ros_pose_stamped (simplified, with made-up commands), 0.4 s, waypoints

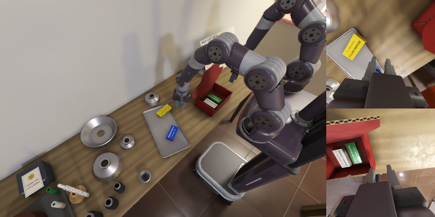R 333 -218 149, 0 0 -100, -1 -100 0, 36. L 458 194 105, -1 0 -100, -87 -49 1, 27. Base. Camera 111 680 844, 44 -42 -79, -71 -71 -1
right_pose: {position: {x: 0.3326, y: -0.2185, z: 0.1492}, orientation: {x: -1.000, y: 0.003, z: 0.001, w: 0.001}}
right_gripper: {position: 0.0356}
left_pose: {position: {x: 0.4576, y: 0.1937, z: 0.1052}, orientation: {x: 0.864, y: -0.503, z: -0.005, w: 0.001}}
left_gripper: {position: 0.0269}
base: {forward: 0.0000, left: 0.0000, turn_left: 0.000}

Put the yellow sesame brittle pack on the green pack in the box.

right_pose: {position: {x: 0.3331, y: -0.2181, z: 0.1491}, orientation: {x: -1.000, y: 0.003, z: 0.001, w: 0.001}}
left_pose: {position: {x: 0.5275, y: 0.2392, z: 0.0814}, orientation: {x: 0.761, y: -0.648, z: 0.025, w: 0.030}}
left_gripper: {position: 0.0606}
base: {forward: 0.0001, left: 0.0000, turn_left: 0.000}
